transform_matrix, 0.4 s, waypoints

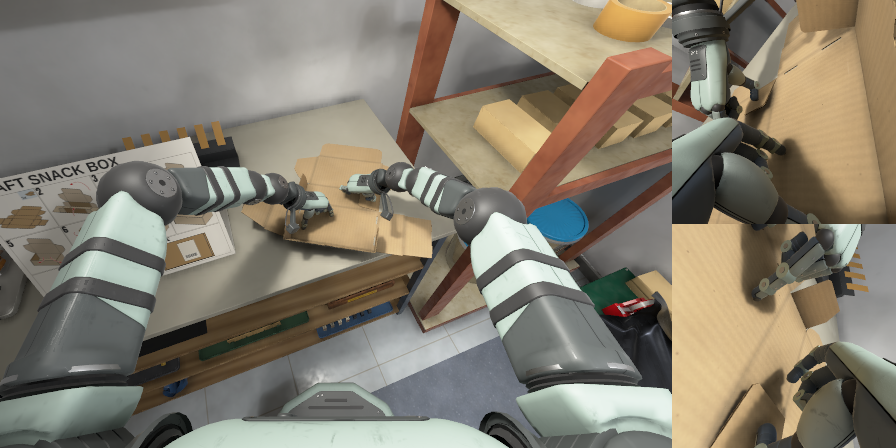R 681 -65 11, 33 -5 -94, 33 94 6, 29, tips 12 10 91, 13 67 91, 5 36 63, -9 34 56. L 597 47 12, 2 -2 -100, -49 87 -2, 53, tips 12 8 104, 12 -80 106, 6 -37 57, -9 -35 51. Base. Head 0 55. Camera 125 1 670, 57 0 -82, 0 -100 0
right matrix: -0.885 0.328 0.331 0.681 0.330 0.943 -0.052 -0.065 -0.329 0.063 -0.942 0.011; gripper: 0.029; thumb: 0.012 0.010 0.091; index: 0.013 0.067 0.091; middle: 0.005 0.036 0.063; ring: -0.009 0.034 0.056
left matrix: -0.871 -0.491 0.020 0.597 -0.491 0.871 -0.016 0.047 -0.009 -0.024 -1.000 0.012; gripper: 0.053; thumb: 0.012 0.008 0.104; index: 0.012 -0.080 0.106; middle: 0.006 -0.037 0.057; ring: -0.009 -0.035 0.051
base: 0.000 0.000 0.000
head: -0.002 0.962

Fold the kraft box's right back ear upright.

right matrix: -0.885 0.329 0.330 0.682 0.329 0.943 -0.058 -0.065 -0.330 0.057 -0.942 0.008; thumb: 0.012 0.011 0.091; index: 0.013 0.068 0.091
left matrix: -0.871 -0.491 0.013 0.594 -0.491 0.871 -0.016 0.048 -0.004 -0.021 -1.000 0.002; gripper: 0.051; thumb: 0.012 0.006 0.105; index: 0.012 -0.083 0.105; middle: 0.006 -0.037 0.058; ring: -0.009 -0.034 0.053
base: 0.000 0.000 0.001
